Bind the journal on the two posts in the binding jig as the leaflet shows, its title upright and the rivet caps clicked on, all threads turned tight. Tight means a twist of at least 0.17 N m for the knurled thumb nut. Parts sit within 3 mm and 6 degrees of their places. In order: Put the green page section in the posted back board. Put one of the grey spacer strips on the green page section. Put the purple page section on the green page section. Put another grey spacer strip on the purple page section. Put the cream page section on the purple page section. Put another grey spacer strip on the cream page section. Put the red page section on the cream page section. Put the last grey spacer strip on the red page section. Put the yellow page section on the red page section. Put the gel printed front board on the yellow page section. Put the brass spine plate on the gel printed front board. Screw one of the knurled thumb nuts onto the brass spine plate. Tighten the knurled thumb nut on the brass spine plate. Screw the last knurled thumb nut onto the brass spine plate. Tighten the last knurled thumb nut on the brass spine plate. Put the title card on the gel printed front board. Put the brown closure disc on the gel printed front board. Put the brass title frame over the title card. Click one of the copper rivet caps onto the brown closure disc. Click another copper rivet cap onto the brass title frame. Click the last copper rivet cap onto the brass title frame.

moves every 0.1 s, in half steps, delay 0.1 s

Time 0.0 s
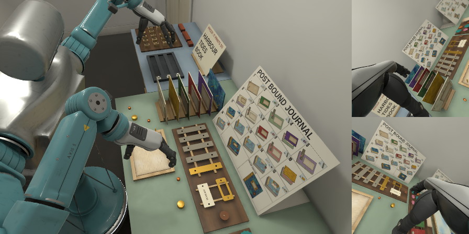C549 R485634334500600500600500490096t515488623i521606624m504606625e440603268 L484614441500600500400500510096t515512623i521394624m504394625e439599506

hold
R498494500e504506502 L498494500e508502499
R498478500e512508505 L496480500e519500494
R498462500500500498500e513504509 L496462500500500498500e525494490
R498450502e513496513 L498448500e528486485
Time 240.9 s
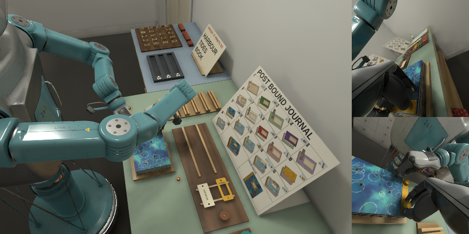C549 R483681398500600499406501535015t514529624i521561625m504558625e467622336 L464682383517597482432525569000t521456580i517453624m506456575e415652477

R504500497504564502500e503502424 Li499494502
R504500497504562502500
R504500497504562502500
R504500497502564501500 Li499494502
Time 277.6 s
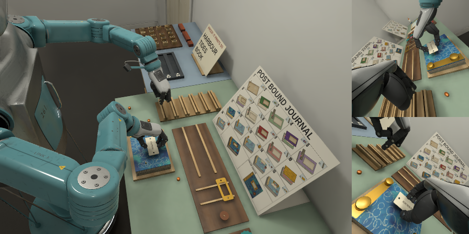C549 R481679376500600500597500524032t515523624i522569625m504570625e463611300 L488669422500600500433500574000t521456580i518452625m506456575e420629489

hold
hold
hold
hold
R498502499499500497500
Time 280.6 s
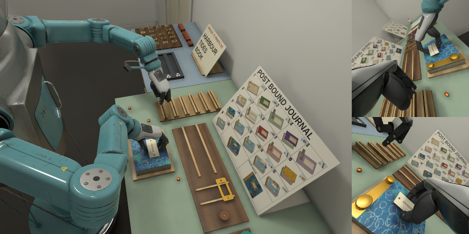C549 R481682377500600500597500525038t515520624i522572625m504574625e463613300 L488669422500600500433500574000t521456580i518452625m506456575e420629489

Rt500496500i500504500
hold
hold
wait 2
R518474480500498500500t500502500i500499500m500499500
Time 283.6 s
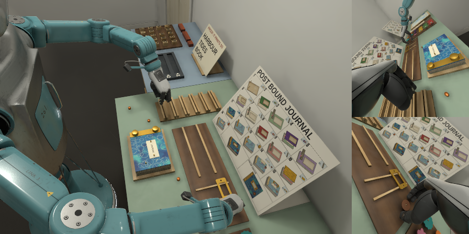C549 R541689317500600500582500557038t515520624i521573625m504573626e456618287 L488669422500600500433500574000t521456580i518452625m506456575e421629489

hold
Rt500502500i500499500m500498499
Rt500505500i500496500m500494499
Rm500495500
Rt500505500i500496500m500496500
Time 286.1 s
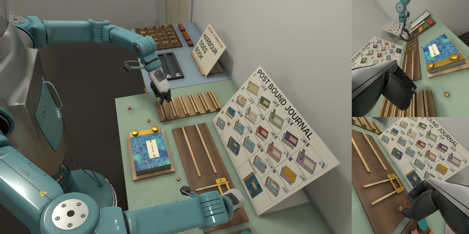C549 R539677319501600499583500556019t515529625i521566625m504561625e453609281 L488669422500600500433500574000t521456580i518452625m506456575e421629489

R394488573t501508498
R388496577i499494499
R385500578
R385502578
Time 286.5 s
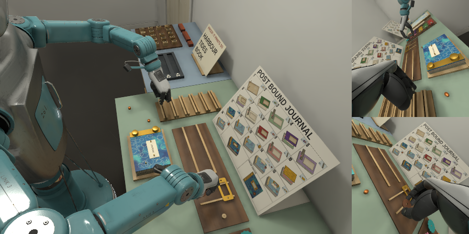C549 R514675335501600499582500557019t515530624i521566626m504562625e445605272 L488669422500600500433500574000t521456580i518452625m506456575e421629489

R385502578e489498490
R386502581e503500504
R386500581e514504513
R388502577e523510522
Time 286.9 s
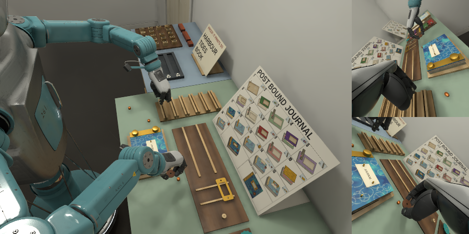C549 R490675352501600499582500557019t515530624i521566626m504562625e445606272 L488669422500600500433500574000t521456580i518452625m506456575e421629489

R415512557e525512526
R450524536
R477522516
hold
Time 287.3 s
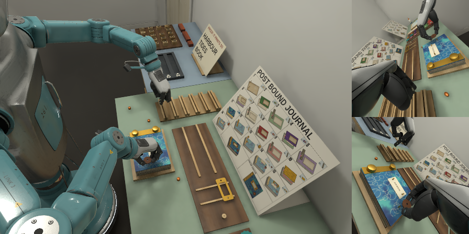C549 R477678360501600499582500557019t515530624i521566626m504562625e449609276 L488669422500600500433500574000t521456580i518452625m506456575e421629489

hold
R500500500
hold
R501506498
R499514497
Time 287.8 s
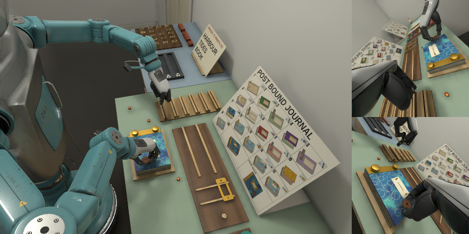C549 R477678360500600500582500557019t515530624i521566626m504562625e449609276 L488669422500600500433500574000t521456580i518452625m506456575e421629489

R499514497
hold
hold
hold
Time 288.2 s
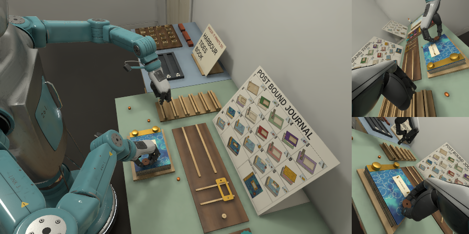C549 R477680360500600500582500557019t515530624i521566626m504562625e449610276 L488669422500600500433500574000t521456580i518452625m506456575e421629489

R501500498
hold
R500504500
R500506500
R500506500
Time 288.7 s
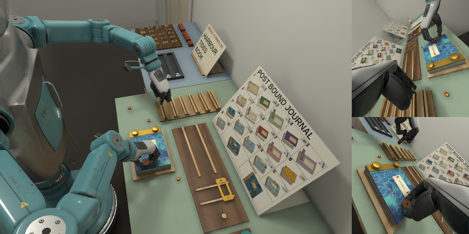C549 R477681360500600500582500557019t515530624i521566626m504562625e449610276 L488669422500600500433500574000t521456580i518452625m506456575e421629489

hold
R500500500
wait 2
R500502500
Rt501505499i500495499
Rt500502500i500498500m500499500
Rt500499500i500501500m500501500
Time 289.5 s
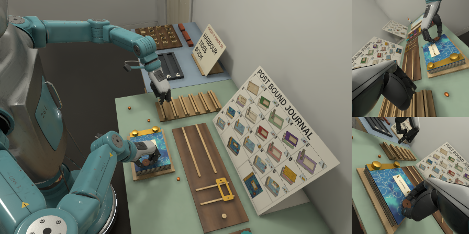C549 R477681360500600500582500557020t515529624i521566626m504562625e449610276 L488669422500600500433500574000t521456580i518452625m506456575e421629489

R500504500t500499500i500502500m500502500
Rt500498500i500503500m500503500
Rt500498500i500503500m500503500
Rt500494500i500506500m500507500
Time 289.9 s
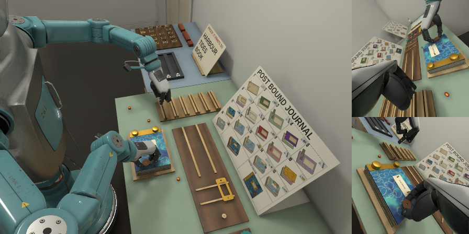C549 R477681360500600500582500557023t515528624i521567626m504564625e449610276 L488669422500600500433500574000t521456580i518452625m506456575e421629489

Rt500493500i500506500
Rt501492500i500506500
Ri500504500
Rt501496500
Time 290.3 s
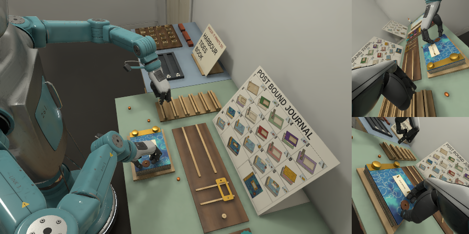C549 R477681360500600500582500557035t515522624i521573625m504570625e449610276 L488669422500600500433500574000t521456580i518452625m506456575e421629489

hold
Rt500499500i501500500
Rt500503500i500499500
Rt500508499i500496499m500498499
R503498499t500509499i500495499
R527476491500504500500t500504500i500498500m501500500
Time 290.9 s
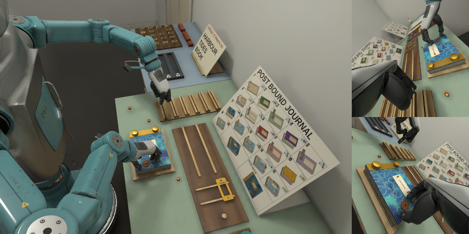C549 R477681360500600500582500557032t515524624i521571625m504569625e449610276 L488669422500600500433500574000t521456580i518452625m506456575e421629489

R555456482500508500500t500495501i500504501m500505501
R584468474500514500500t500489501i500508501m500508501
R604492468500516500500e507488508
R616508462500516500500t500494500m500504500e515492516
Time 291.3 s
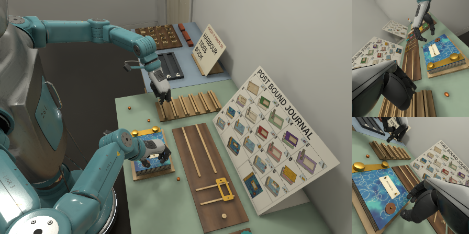C549 R490676355500600500586500550039t515521624i521575625m504574625e449607276 L488669422500600500433500574000t521456580i518452625m506456575e421629489

R617510461500516500500m500502500e520494523
R614512461501518498500e523500526
R616510462501518498500e526502533
R616512462498518499500e531506542
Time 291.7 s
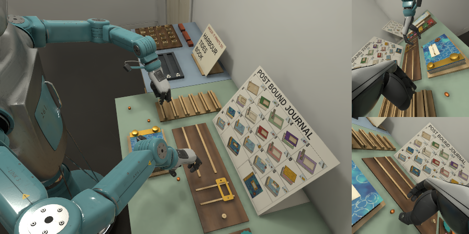C549 R515678348499600500592501540045t515517624i521577625m504577625e454606282 L488669422500600500433500574000t521456580i518452625m506456575e421629489

R616512462498516499500e534510550
R616512462501516498500e535516557
R608510465501516498500e534520563
R569508477499512497500
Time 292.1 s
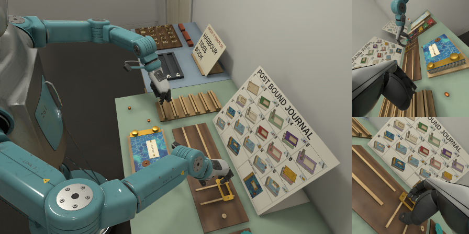C549 R539680340499600500596501528045t515517624i521577625m504577625e461609294 L488669422500600500433500574000t521456580i518452625m506456575e421629489

R524504492
hold
hold
hold
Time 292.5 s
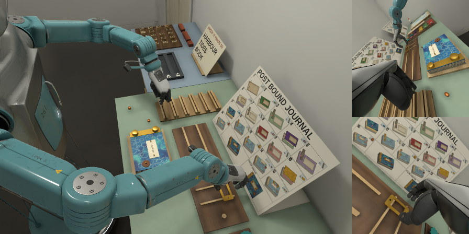C549 R545681338500600500597500525045t515517624i521577625m504577625e462610296 L488669422500600500433500574000t521456580i518452625m506456575e421629489

hold
R500502500
hold
hold
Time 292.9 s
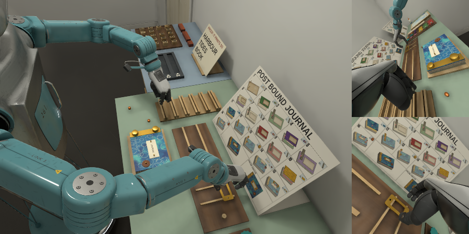C549 R545681338500600500597500525045t515517624i521577625m504577625e462610296 L488669422500600500433500574000t521456580i518452625m506456575e421629489

hold
R499522506
R500542513500498500500
R498548513
R499538506
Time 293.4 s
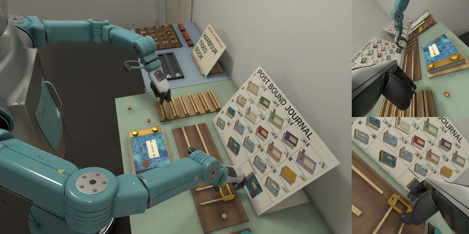C549 R545686340500600500597500526045t515517624i521577625m504577625e463614299 L488669422500600500433500574000t521456580i518452625m506456575e421629489

R500522500
hold
hold
Rt500503500i500497500m500497500
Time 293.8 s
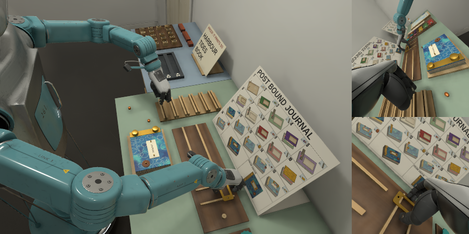C549 R545690340500600500597500526045t515517624i521577625m504577625e463615299 L488669422500600500433500574000t521456580i518452625m506456575e421629489

Rt500505500i500495500m500495500
Rt500505500i500495500m500495500
Rt500505500i500495500m500495500
Rt500504500i500495500m500495500
Rt500504500i500495500m500495500
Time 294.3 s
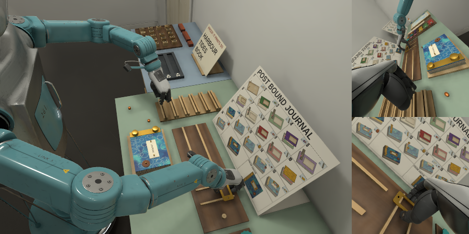C549 R545690340500600500597500526035t516522624i521571626m504572625e463615299 L488669422500600500433500574000t521456580i518452625m506456575e421629489

Rt500501500i500499500m500499500
Rt500505499i500497499
Rt500510498i500495499m500499499
Rt500511497i500494498m500497498
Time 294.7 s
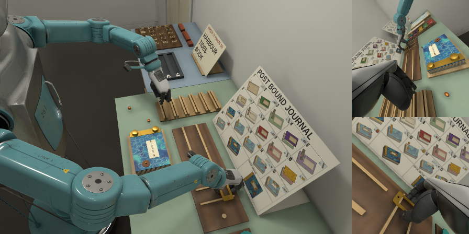C549 R545690340500600500597500526033t515523624i521570626m504571626e463615299 L488669422500600500433500574000t521456580i518452625m506456575e421629489

Rt501512498i500492499m500495499
Rt501511498i500492498m500495499
hold
hold
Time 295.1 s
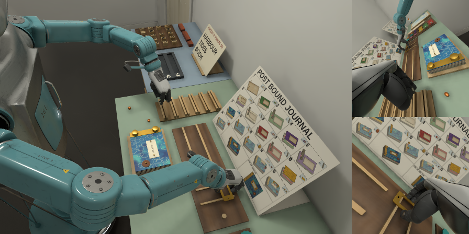C549 R545690340500600500597500526032t515523624i522569625m504570625e463615299 L488669422500600500433500574000t521456580i518452625m506456575e421629489

R500488500
R500470500
R496442503
R485426508e493456477
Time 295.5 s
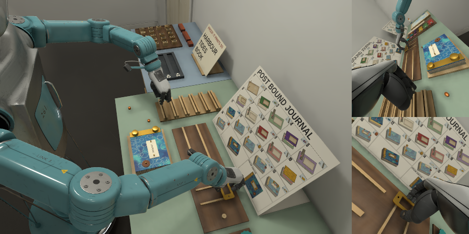C549 R544684340500600500597500526032t515523624i522569625m504570625e463612297 L488669422500600500433500574000t521456580i518452625m506456575e421629489

R451438528e485452466
R417464549
R395484561
R387492565
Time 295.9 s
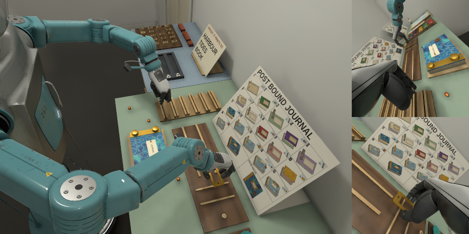C549 R526675350501600499597499526032t515523624i522569625m504570625e459605290 L488669422500600500433500574000t521456580i518452625m506456575e421629489

R386498567501500503500
R386498567e500494500
R386500567e507494512
R386498567e514498527
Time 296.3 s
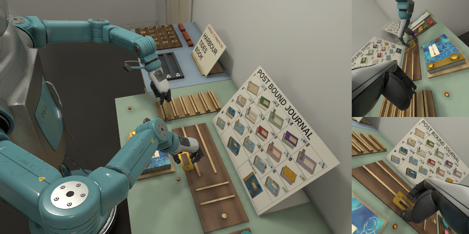C549 R505674362500600500597500525032t515523624i522569625m504570625e459604289 L488669422500600500433500574000t521456580i518452625m506456575e421629489

R386498567e519502534
R392500564e524506547
R423514545
R457522526
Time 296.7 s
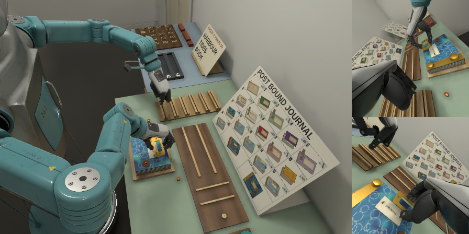C549 R483676375500600500597500525032t515523624i522569625m504570625e463605297 L488669422500600500433500574000t521456580i518452625m506456575e421629489

R480520508
R495508502
hold
hold
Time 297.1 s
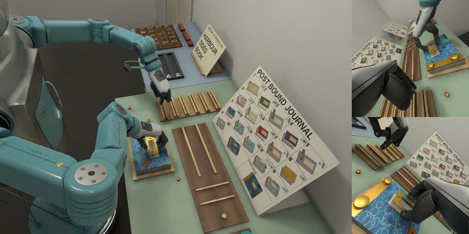C549 R482678375500600500597500525032t515523624i522569625m504570625e463607299 L488669422500600500433500574000t521456580i518452625m506456575e421629489

R501508503498500499500
R501514503498502499500t502511498i499493499
R501512503498502499500
hold
hold
